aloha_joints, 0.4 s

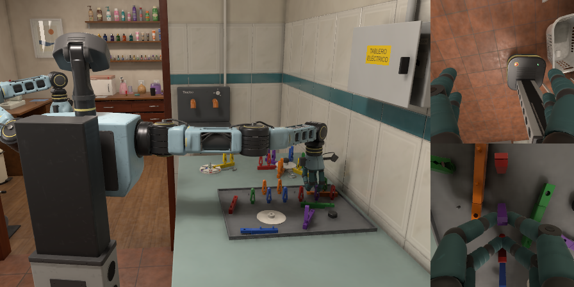R joints 82 94 -88 53 -88 84 -52, 291 -743 60, 0 -4 -100, -98 -19 0, 5, tips 18 -10 130, 19 11 131, -19 5 128, -19 -5 128. L joints 138 65 -118 113 113 -98 134, 406 282 226, 0 0 -100, 0 -100 0, 112, tips 19 66 131, 19 -66 131, -19 -66 131, -19 66 131. Torso joints 702. Base. Camera -920 -494 582, 95 10 -28, 10 -100 -1
[2.403, 1.140, -2.054, 1.969, 1.980, -1.710, 2.346, 1.00, 0.019, 0.066, 0.131, 0.019, -0.066, 0.131, -0.019, -0.066, 0.131, -0.019, 0.066, 0.131, 1.439, 1.640, -1.533, 0.920, -1.535, 1.472, -0.913, 0.05, 0.018, -0.010, 0.130, 0.019, 0.011, 0.131, -0.019, 0.005, 0.128, -0.019, -0.005, 0.128, 0.702, 0.000, 0.000, 0.000]

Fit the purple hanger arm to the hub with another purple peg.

[2.403, 1.141, -2.055, 1.969, 1.980, -1.710, 2.346, 1.00, 0.019, 0.066, 0.131, 0.019, -0.066, 0.131, -0.019, -0.066, 0.131, -0.019, 0.066, 0.131, 1.462, 1.642, -1.489, 0.918, -1.571, 1.527, -0.877, 0.00, 0.018, 0.012, 0.117, 0.019, -0.026, 0.105, -0.019, -0.023, 0.107, -0.019, 0.023, 0.108, 0.702, 0.000, 0.000, 0.000]
